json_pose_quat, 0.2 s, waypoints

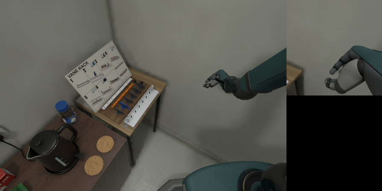R 522 -20 332, 38 35 -86, 78 -62 9, 5, tips 16 31 123, 17 57 123, 6 44 73. Base. Camera 48 334 878, 61 -6 -79, -10 -100 0
{"arm": {"position": [0.522, -0.020, 0.332], "rotation": [0.076, -0.862, -0.430, -0.258], "gripper": 0.005, "thumb": [0.016, 0.031, 0.123], "index": [0.017, 0.057, 0.123], "middle": [0.006, 0.044, 0.073]}, "base": [0.000, 0.000, 0.000]}

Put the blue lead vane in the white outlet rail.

{"arm": {"position": [0.529, 0.022, 0.299], "rotation": [0.106, -0.846, -0.427, -0.300], "gripper": 0.007, "thumb": [0.015, 0.032, 0.123], "index": [0.016, 0.061, 0.125], "middle": [0.006, 0.044, 0.074]}}
